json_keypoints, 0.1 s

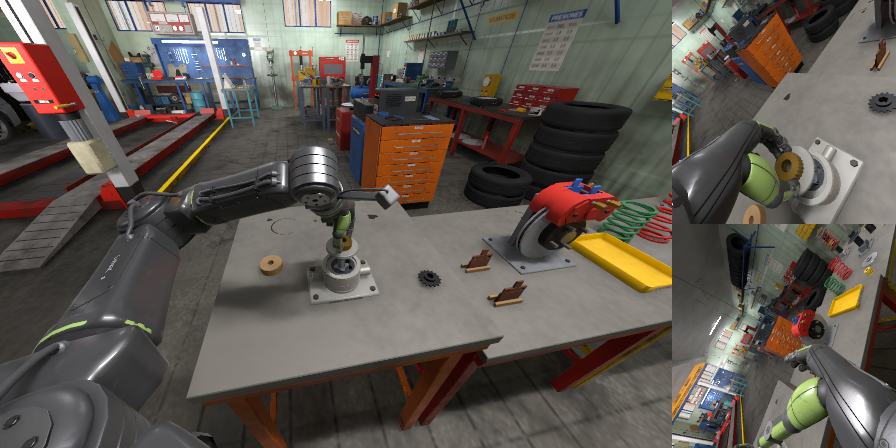R 324 -368 320, 44 89 7, 89 -42 -19, 96, tips 15 -12 123, 21 106 124, 4 106 125, -13 107 122, -28 104 102. L 459 176 142, 1 0 -100, -99 -13 -1, 35, tips 16 -21 124, 25 -72 125, 6 -71 125, -10 -43 56, -22 -42 51. Base. Head 23 36. Camera 101 34 464, 74 32 -59, 40 -92 0
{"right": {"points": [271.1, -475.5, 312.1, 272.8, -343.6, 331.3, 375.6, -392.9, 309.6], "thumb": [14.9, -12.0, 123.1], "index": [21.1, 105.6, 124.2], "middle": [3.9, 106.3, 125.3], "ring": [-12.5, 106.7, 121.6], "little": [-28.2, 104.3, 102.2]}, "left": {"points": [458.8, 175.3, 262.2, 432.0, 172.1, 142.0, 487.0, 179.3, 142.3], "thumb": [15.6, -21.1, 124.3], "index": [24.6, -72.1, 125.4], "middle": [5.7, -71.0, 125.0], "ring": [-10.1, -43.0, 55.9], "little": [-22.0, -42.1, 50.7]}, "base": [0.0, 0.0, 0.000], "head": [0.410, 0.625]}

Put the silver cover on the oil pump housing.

{"right": {"points": [271.1, -475.6, 312.1, 272.9, -343.7, 331.1, 375.6, -393.0, 309.5]}, "left": {"points": [459.1, 177.3, 258.5, 439.9, 174.4, 138.3, 480.4, 179.4, 138.7], "thumb": [18.0, -47.2, 116.3], "index": [22.6, -57.7, 121.8], "middle": [5.5, -59.5, 121.0], "ring": [-10.2, -43.2, 55.8], "little": [-21.7, -42.1, 50.6]}, "base": [0.1, -0.1, 0.000]}
